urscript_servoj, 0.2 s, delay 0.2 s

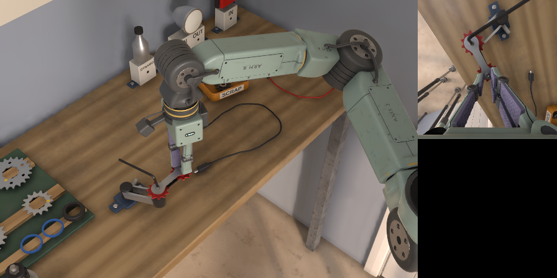R joints 57 106 -73 102 -71 103 5, 694 -25 99, 0 0 -100, 71 -71 0, 14. Torso joints 547. Camera 360 633 940, 27 -63 -72, -92 -39 0
servoj([0.9899, 1.8467, -1.2726, 1.7767, -1.2330, 1.7940, 0.0832])
rq_move(225)
set_torso([0.547])

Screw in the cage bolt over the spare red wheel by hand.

servoj([0.9848, 1.8521, -1.2868, 1.7588, -1.2350, 1.7847, -0.8630])
set_torso([0.549])
